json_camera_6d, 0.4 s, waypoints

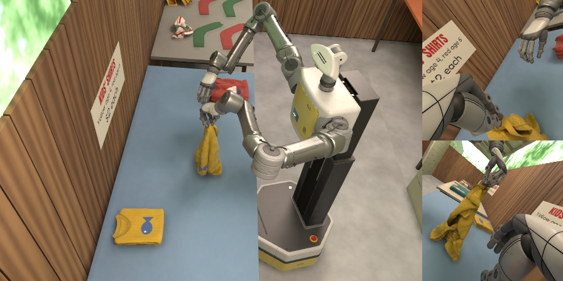R -27 -214 2033, -21 89 40, -34 32 -88, 39, tips 14 23 134, 25 78 135, 6 79 135, -12 79 132. L -2 -82 1757, -4 67 74, 79 48 -39, 0, tips 17 -44 135, 25 -50 134, 8 -55 136, -11 -51 131. Base. Camera 1590, 4 -67 -74
{"right": {"position": [-0.027, -0.214, 2.033], "rotation": [0.918, 0.321, -0.233, -0.338, 0.323, -0.884], "gripper": 0.039, "thumb": [0.014, 0.023, 0.134], "index": [0.025, 0.078, 0.135], "middle": [0.006, 0.079, 0.135], "ring": [-0.012, 0.079, 0.132]}, "left": {"position": [-0.002, -0.082, 1.757], "rotation": [0.613, -0.566, 0.551, 0.789, 0.476, -0.389], "gripper": 0.000, "thumb": [0.017, -0.044, 0.135], "index": [0.025, -0.050, 0.134], "middle": [0.008, -0.055, 0.136], "ring": [-0.011, -0.051, 0.131]}, "base": [0.000, 0.000, 0.000]}

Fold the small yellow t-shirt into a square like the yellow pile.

{"right": {"position": [-0.027, -0.214, 2.032], "rotation": [0.917, 0.321, -0.238, -0.343, 0.327, -0.881], "gripper": 0.039, "thumb": [0.014, 0.023, 0.134], "index": [0.025, 0.078, 0.135], "middle": [0.006, 0.078, 0.135], "ring": [-0.011, 0.079, 0.131]}, "left": {"position": [-0.005, -0.019, 1.764], "rotation": [0.616, -0.565, 0.549, 0.787, 0.478, -0.391], "gripper": 0.000, "thumb": [0.024, -0.090, 0.106], "index": [0.017, -0.027, 0.120], "middle": [0.005, -0.039, 0.127], "ring": [-0.011, -0.052, 0.131]}, "base": [0.000, 0.000, 0.000]}
